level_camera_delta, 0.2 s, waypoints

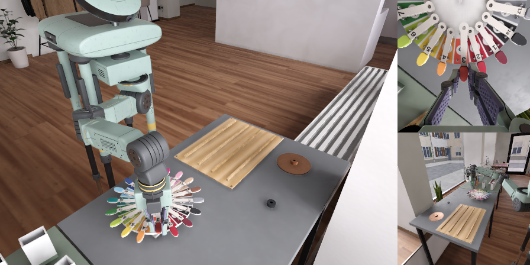R -111 605 473, 0 100 1, 99 0 15, 17. Base. Camera 690, 0 55 83, 100 1 0

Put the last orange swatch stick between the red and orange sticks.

R495509491499498500496 B500500500
